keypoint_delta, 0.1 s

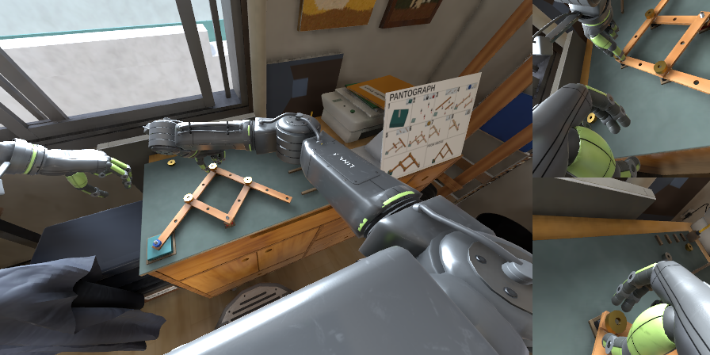R -185 453 421, 0 100 0, 51 0 86, 34, tips 15 23 125, 24 71 125, 7 71 126, -10 41 62, -22 40 55. L -394 378 269, 0 100 0, -75 0 -66, 36, tips 14 -22 124, 23 -73 126, 6 -72 125, -10 -40 66, -21 -39 60. Base. Head -21 51. Camera 511, 0 78 63, 100 0 0

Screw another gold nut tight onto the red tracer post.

R500500500503500504498500496t500501500i500500500m500500500r500500502l501499504 L500500500t500500500i500500500m500500500r500500500l500500500 B500500500 E501500
